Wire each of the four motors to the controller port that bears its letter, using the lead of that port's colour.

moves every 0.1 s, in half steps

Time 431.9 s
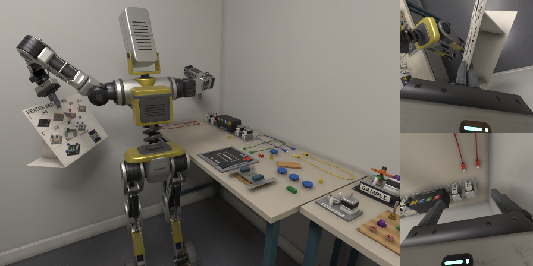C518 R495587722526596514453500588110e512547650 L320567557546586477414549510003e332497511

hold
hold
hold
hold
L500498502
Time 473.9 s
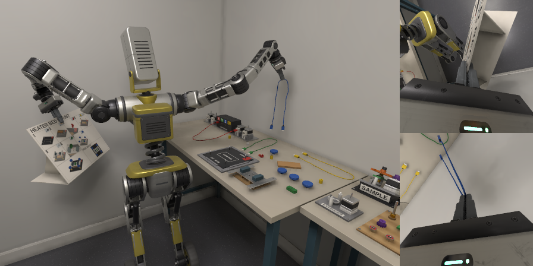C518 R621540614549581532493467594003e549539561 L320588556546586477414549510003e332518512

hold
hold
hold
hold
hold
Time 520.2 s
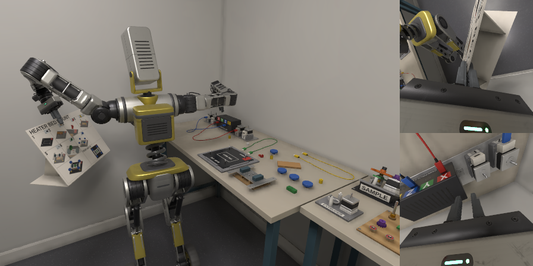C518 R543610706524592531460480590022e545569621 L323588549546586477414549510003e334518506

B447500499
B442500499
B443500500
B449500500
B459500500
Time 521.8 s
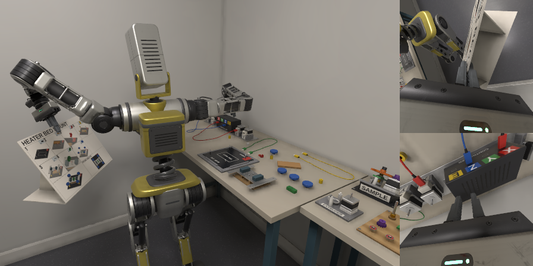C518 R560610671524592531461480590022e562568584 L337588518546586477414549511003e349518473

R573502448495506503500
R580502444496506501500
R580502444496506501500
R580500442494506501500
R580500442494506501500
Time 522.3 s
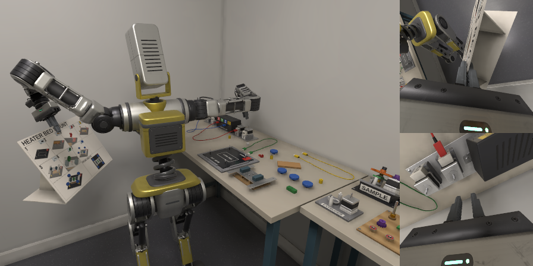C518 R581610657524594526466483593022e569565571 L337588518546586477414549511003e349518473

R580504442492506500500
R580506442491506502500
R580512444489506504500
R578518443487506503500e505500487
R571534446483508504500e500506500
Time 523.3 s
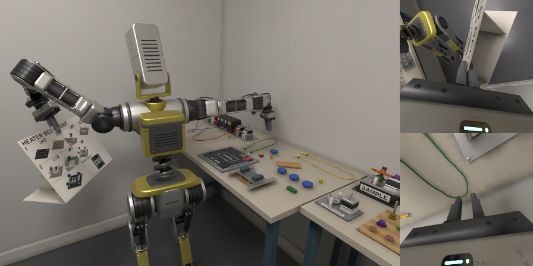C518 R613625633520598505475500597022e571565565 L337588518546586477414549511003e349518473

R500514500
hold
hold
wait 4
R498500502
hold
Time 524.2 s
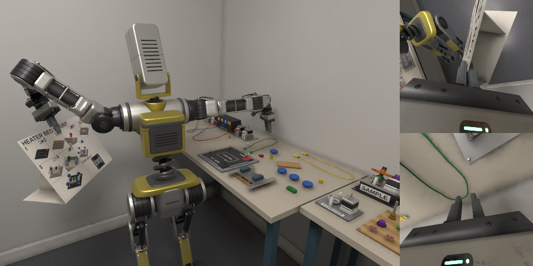C518 R612627633520598506475500597022e571565565 L337588518546586477414549511003e349518473

hold
hold
R499518504
R497536505500502500500
R497542505
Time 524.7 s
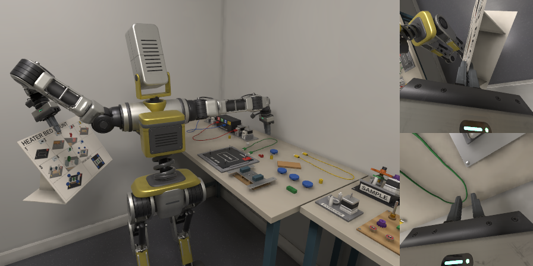C518 R612632634520598505476500597022e571565566 L337588518546586477414549511003e349518473

R499540504500502500500
R500536502500502500500
R500528502
R500518500
R500510500
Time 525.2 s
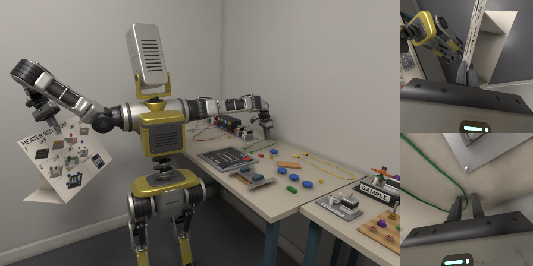C518 R612639634520598505477500597022e570566569 L337588518546586477414549511003e349518473

hold
hold
R500500500500500500478
hold
hold
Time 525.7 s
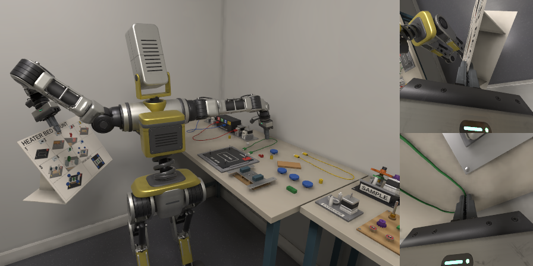C518 R612640634520598505477500597003e570566569 L337588518546586477414549511003e349518473

hold
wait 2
R498486498
R495470495500500498500
R492454490501500496500
R489444483501498496500
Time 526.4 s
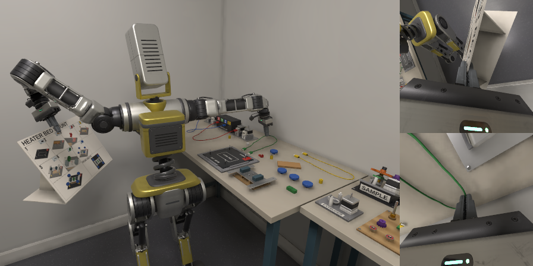C518 R610632633522597506477500597003e571565566 L337588518546586477414549511003e349518473

R483432476501498496500
R477422466501496494500e513484439
R471416457502496492500
R466414452504494493500
R463416447503494495500
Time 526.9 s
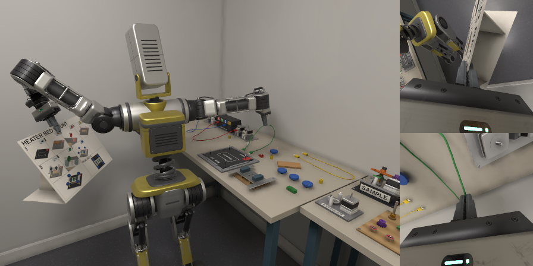C518 R603611622528596509472499596003e574559548 L337588518546586477414549511003e349518473

R459418442501492494500e499484430
R458422442502492492500
R456424441504492491500
R454424441504490493500
R454424441504488493500
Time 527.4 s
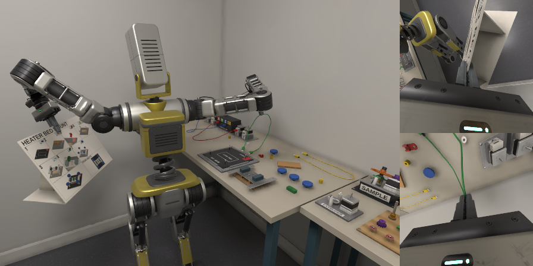C518 R591589606535592515465498594003e572554529 L337588518546586477414549511003e349518473

R454424441504486491500e484494441
R451424442506484489500
R451424444507484487500
R452420449507482485500
R456414458508478481500
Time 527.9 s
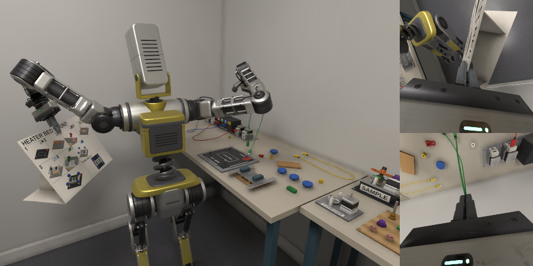C518 R578568591544586527451498587003e566552514 L337588518546586477414549511003e349518473

R463406465509476479500
R470400477508476475500
R474398490504478472500e493468505
R475402501504476472500
R472412508502474474500
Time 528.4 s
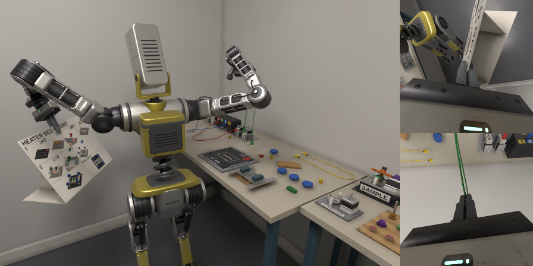C518 R570541587556571542434508574003e563546511 L337588518546586477414549511003e349518473

R463430510501470478500
R452448512500468482500
R446464515499466485500
R441476516497464487500
R437486517496462489500
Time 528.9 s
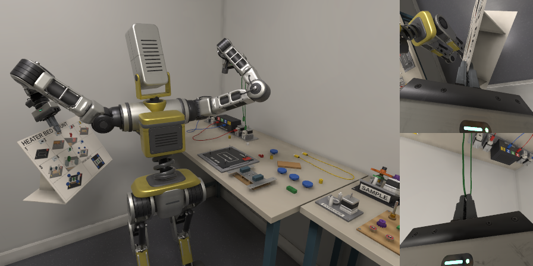C518 R556530591551564558416521550003e563541514 L337588518546586477414549511003e349518473

R437494517496464491500
R437502517496464491500
R437512517493464492500
R439522517491464496500
R445532517486466499500
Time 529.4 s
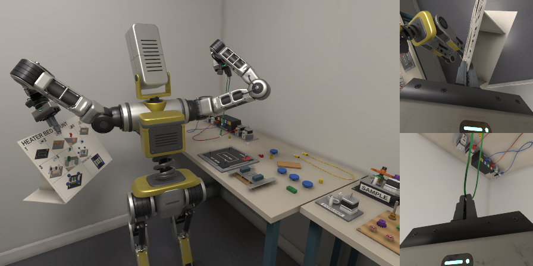C518 R539533595534565568406529519003e565540520 L337588518546586477414549511003e349518473

R454544514481468504500
R463554512478470507500
R473560510475474511500e516522530
R479564510472478514500e514524528
R477568509472480514500
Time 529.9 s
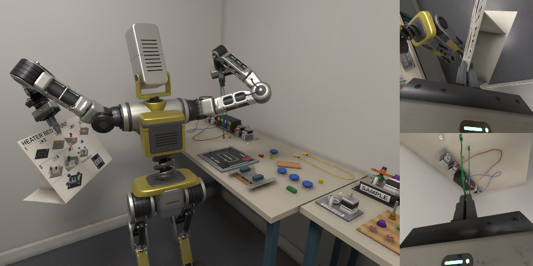C518 R531548599511581557403520489003e569545529 L337588518546586477414549511003e349518473

R473572512472480514500
R464580517472480514500
R455586521473478512500
R443586524475478511500e506510546
R439584528480478508500
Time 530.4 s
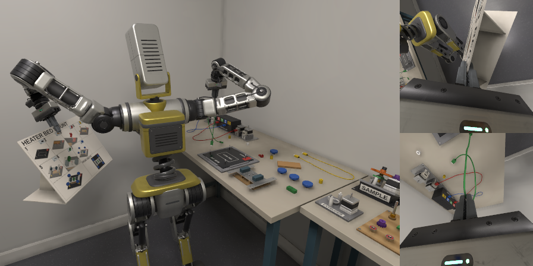C518 R519570604491593536406504467003e572551540 L337588518546586477414549511003e349518473

R434584529484480507500
R432580530487480505500
R430578532489482504500
R429576534491484502500
R429574534493486503500
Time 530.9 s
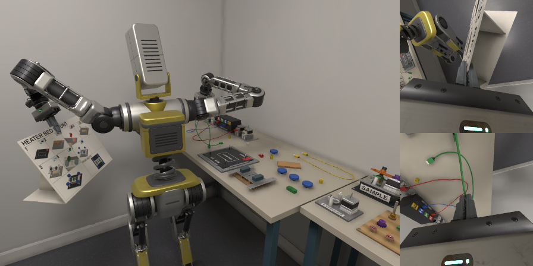C518 R500592613483596523413496451003e571556563 L337588518546586477414549511003e349518473

R429574534495488503500
R429574534498490502500
R429572536500492500500
R428572538
R428572539504498499500
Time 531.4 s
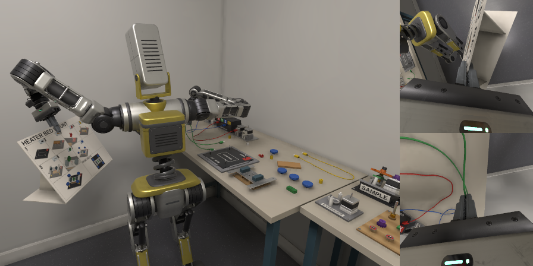C518 R480612623481596520417495445003e559578588 L337588518546586477414549511003e349518473

R430572540509502498500
R429570542511504496500
R431572542511506496500
R434570539509504498500
R448560532505504497500
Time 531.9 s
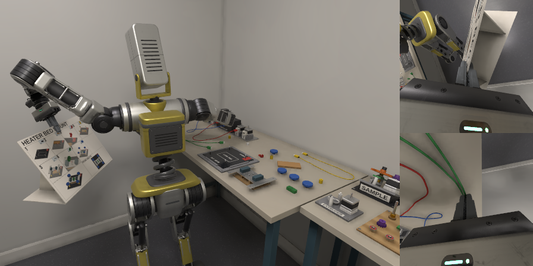C518 R462631633485595527415501448003e540595600 L337588518546586477414549511003e349518473

R462544524
R474532517
R481526512
R488518508
R493512505498500500515
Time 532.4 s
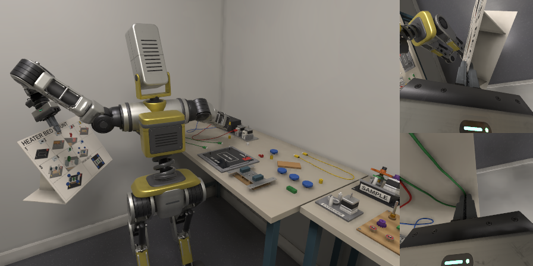C518 R456639637486595528414502448003e533600602 L337588518546586477414549511003e349518473

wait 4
R500500500
hold
hold
R500486500500500500514
R500472500
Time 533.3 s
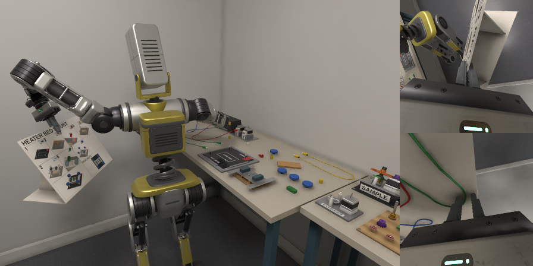C518 R456638637486595527414502448033e532600602 L337588518546586477414549511003e349518473

R500454500
R500440500
R500424502
R498416502
R500428500500500500503
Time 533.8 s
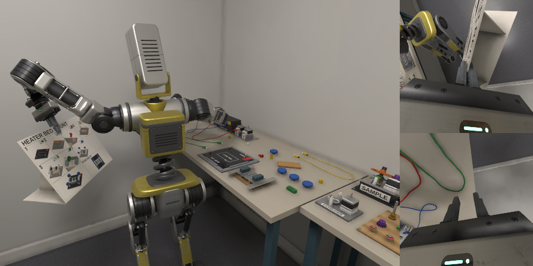C518 R456621637486595527414502448032e529594606 L337588518546586477414549511003e349518473

R500448500e493468515
R500474500
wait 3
R500500500
hold
hold
R502500500
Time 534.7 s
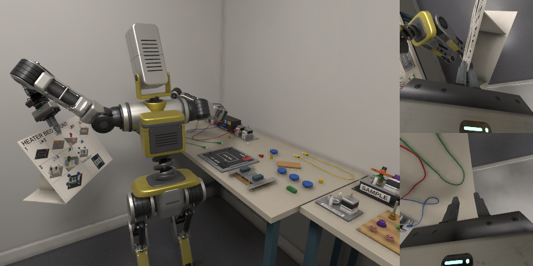C518 R456614637486595527414502449035e529590608 L337588518546586477414549511003e349518473

R508502500498506500500
R518506500496514501500
R529510500494524501500
R541514499492534500500
R554518497489546502500e536494483
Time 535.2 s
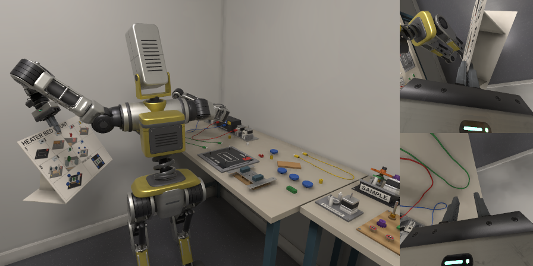C518 R462616637490596525407500464035e532590607 L337588518546586477414549511003e349518473

R565520494489554502500e544488479
R574522492488562499500e546488475
R582520489488568497500e547488471
R590520483488574497500e550486466
R593516479491580496500e553482463
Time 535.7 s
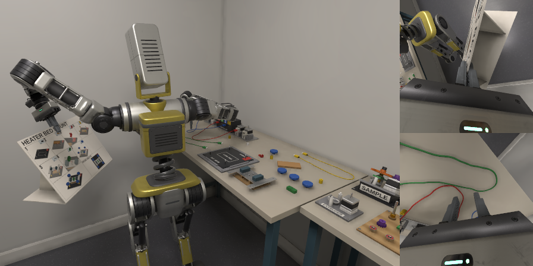C518 R482621634503599517403499522035e545587599 L337588518546586477414549511003e349518473

R593514475493584492500e551474462
R594510472496584491500
R593506469498584489500
R589500466501584488500
R583496465501580484500
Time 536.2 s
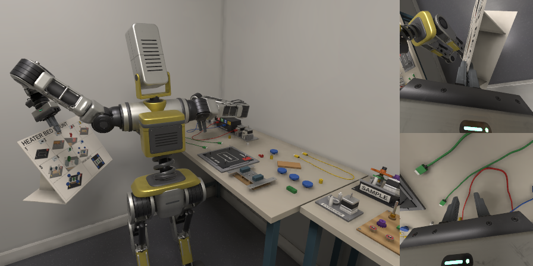C518 R507624626519598505447507584035e559578588 L337588518546586477414549511003e349518473

R578494464503576484500
R569492466505570485500
R562490469508562483500
R554488471508554483500
R545488473507546485500
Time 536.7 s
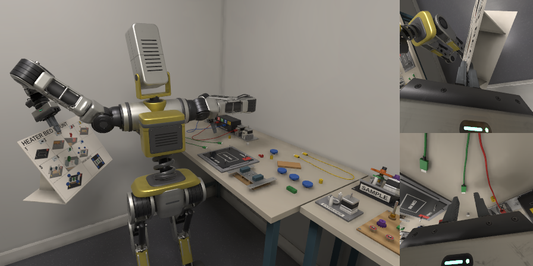C518 R525621617533594493507505600035e565569578 L337588518546586477414549511003e349518473

R533490479505536489500
R524494485504526493500
R514496491503516495500
R507498495501508496500
hold
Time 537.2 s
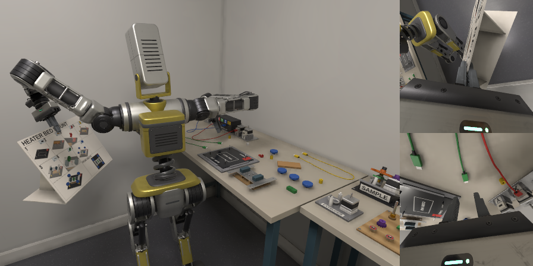C518 R531620613538592489529500596035e567565575 L337588518546586477414549511003e349518473

R500500500500500500500
hold
hold
R499514504
R497534505500502500500
R495542505
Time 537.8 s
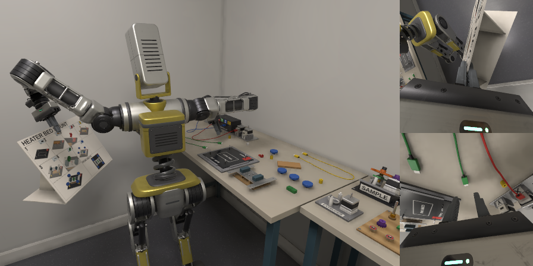C518 R530624614538592488529500596035e567566576 L337588518546586477414549511003e349518473

R497534505502502500500
R499520504
hold
hold
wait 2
R498516500500502502493
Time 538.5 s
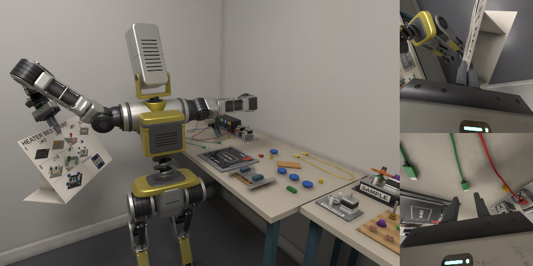C518 R530628615537592489530499595035e566568577 L337588518546586477414549511003e349518473

R498532500
R500540500
R500536500
R500532500
R500526500
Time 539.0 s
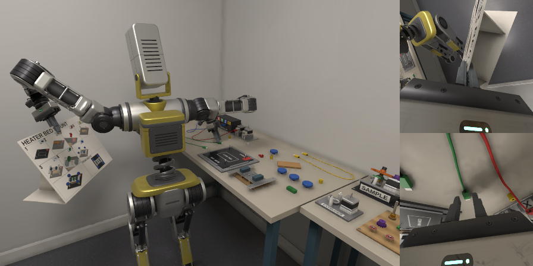C518 R530637615537592488531500595028e566570578 L337588518546586477414549511003e349518473

R500516500
R500508500
hold
hold
R500500500500500500472
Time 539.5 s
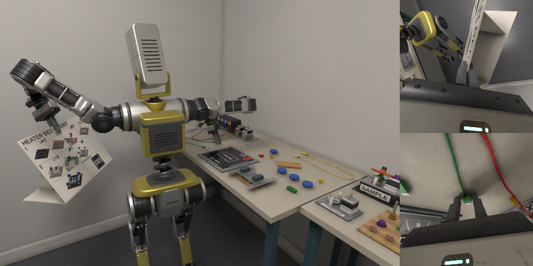C518 R530639615537592488531500595028e565571578 L337588518546586477414549511003e349518473

hold
hold
hold
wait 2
R498482502
R495462505
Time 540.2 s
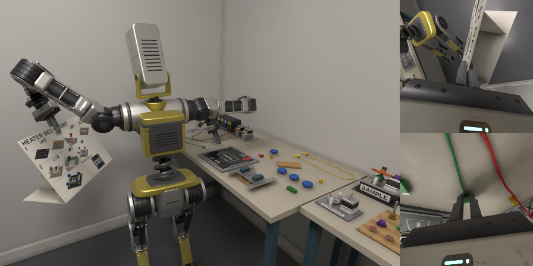C518 R530638615536592488531500595015e565571578 L337588518546586477414549511003e349518473

R494444511500496500500
R493432521500492500500
R493424543500484500500
R493426562498476502500
R496444567498474502500e480514535
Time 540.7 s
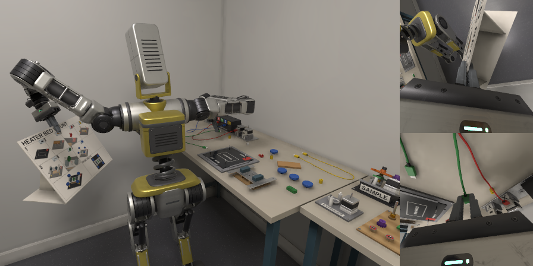C518 R528620624537593492520500598015e563573582 L337588518546586477414549511003e349518473

R496464563500476500500e483500529
R497474561502476500500e481494529
R498480575502472500500e474504533
R495482597502466502500e466506542
R492490609502462502500e457510548
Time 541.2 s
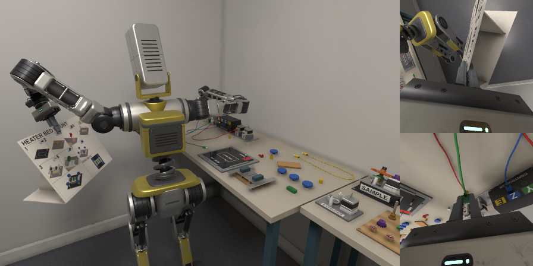C518 R527612644536593502494501600015e556573592 L337588518546586477414549511003e349518473

R492496613502462500500
R491506608502462500500
R489512606504462499500
R493530599504464499500
R501552590502468498500
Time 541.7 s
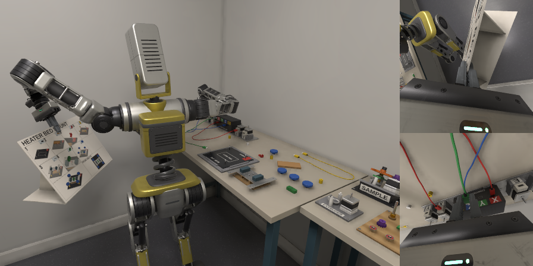C518 R524614672534593515461500592015e543576603 L337588518546586477414549511003e349518473

R512562568502478498500
R519560543502488498500
R522548523
R518536512500498500500
R511520506
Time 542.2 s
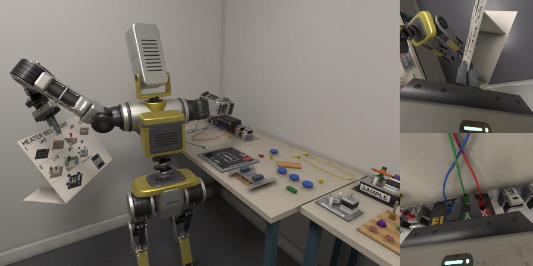C518 R529628683533593519451500587015e538580606 L337588518546586477414549511003e349518473

R503508503
hold
hold
hold
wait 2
R507500495
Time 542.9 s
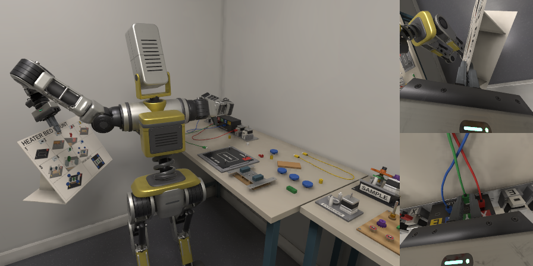C518 R529629683533593519451500587015e538580606 L337588518546586477414549511003e349518473

R514500493502500498500
R517500496
R519500498500502498500
R518500502
R515500505
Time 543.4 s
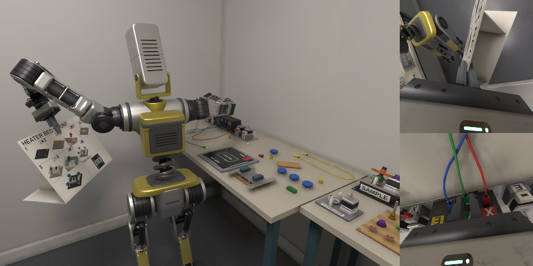C518 R534629683534592519451500587015e541580605 L337588518546586477414549511003e349518473

R511500506
R507500506
R507500506
R507500504
R511500505
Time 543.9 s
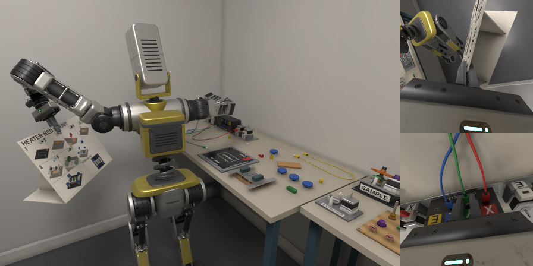C518 R536629684534592519451500587015e540580605 L337588518546586477414549511003e349518473

R513500505
R514500503
hold
hold
R514500503
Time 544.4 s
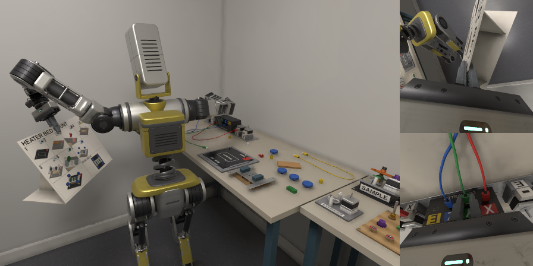C518 R536628685533592519451500587015e540579605 L337588518546586477414549511003e349518473

R517500506503502497500
R519500506
R519500506
R517500506
R515500505
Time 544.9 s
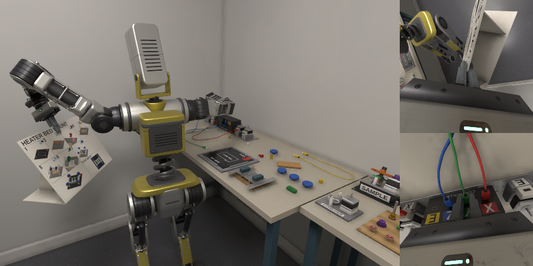C518 R537628685533592519451499587015e540579605 L337588518546586477414549511003e349518473

hold
hold
R510500502
R504502501500500498500
R500502498
R498502498
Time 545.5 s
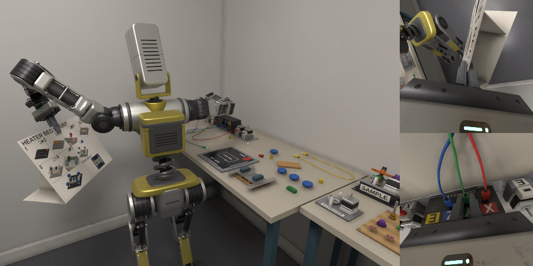C518 R537629685534592520451500587015e540579605 L337588518546586477414549511003e349518473

R497502497
hold
hold
R500500500500500500500
hold
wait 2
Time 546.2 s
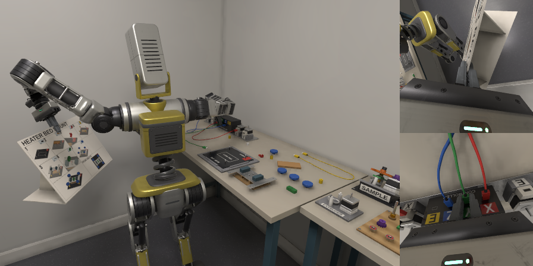C518 R537629685535592520451500587015e540579605 L337588518546586477414549511003e349518473

R498500500500500500515
hold
R500500500
hold
R498494500500500502500
R491482496
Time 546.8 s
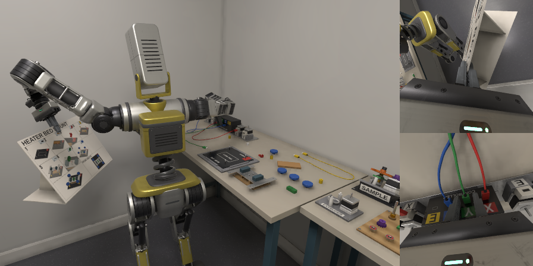C518 R537628685534592520451500587030e540579605 L337588518546586477414549511003e349518473

R485464493500500502500
R478446487
R475438476502504502504
R473440453507514508500
R477452429509522514500
